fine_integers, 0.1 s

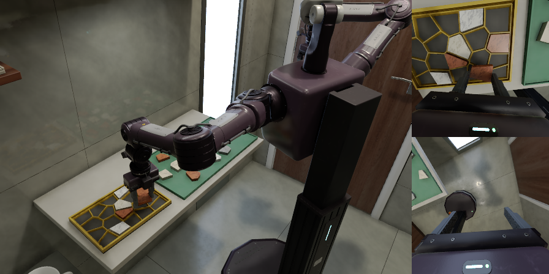R 354 -365 313, 0 0 -100, 0 -100 0, 110. L 237 538 63, 0 0 -100, 7 -100 0, 51. Base. Camera -572 862 908, 67 -48 -56, -56 -82 3
35436,-36492,31317,-31400,1,26,11000,23651,53824,6277,31383,1078,16,5101,0,0,0

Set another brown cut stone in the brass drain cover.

35438,-36503,31317,-31403,7,10,11000,21122,59779,6197,31227,3264,2,4255,-4,5,-1
